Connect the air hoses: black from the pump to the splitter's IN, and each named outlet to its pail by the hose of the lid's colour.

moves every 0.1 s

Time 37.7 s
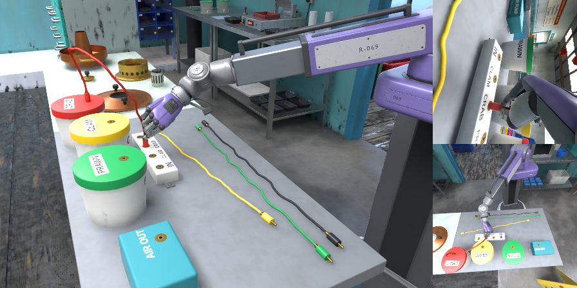C529 R452612473431570517475499403000t510541621i517557621m507533571r492529564l483531557e514568489

R499504501t506511495i502487496m500501503r499500504l500501504
R499501500t505492500i499505501m500501508r499501510l500501511
R500499500t505485501i499512501m500502510r500501507l500501508
R500497500t504484501i498514502m500503509r500501504
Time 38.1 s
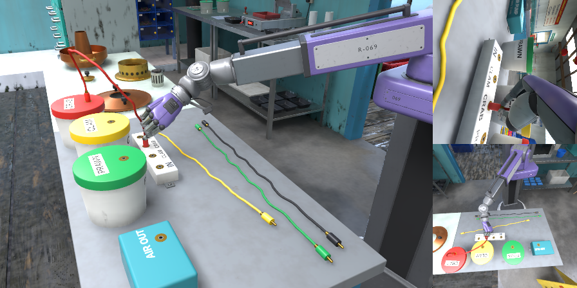C529 R452611473431571517475500403000t513538621i516559622m507534576r492530571l482531563e515567489

R500496500t501490501i499512501m500502508r500501503l500501502
R500496500i500503500m500501506l500501502
R502497500t499500500i500499500r500501503l500501502
R507497498t500501500r500501503l500501502
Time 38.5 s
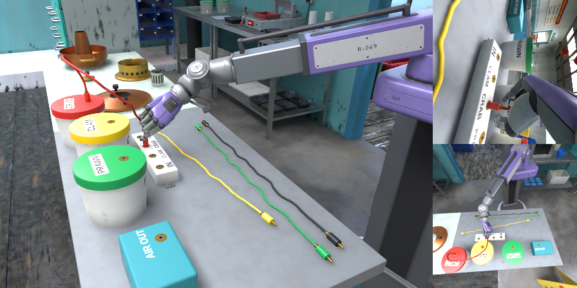C529 R452610473432571518475500403013t515525622i515570623m507536586r492531576l482532567e515566489

R514496496l500500504
R524494494
R532492494
R537488501500504501500
